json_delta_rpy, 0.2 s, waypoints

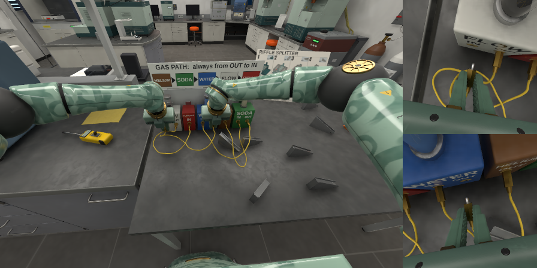R 596 -100 79, 30 -1 -95, -1 -100 1, 11. L 598 118 77, 31 -1 -95, -1 -100 0, 11. Base. Camera 141 -7 493, 70 -6 -71, -8 -100 0

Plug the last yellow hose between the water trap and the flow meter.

{"right": {"position": {"x": -0.1, "y": 0.1, "z": -3.7}, "rotation": {"roll": 0.0, "pitch": -0.1, "yaw": 0.0}, "grip": 0.00}, "left": {"position": {"x": 0.5, "y": -1.0, "z": -3.6}, "rotation": {"roll": -0.1, "pitch": -0.1, "yaw": 0.0}, "grip": 0.00}}
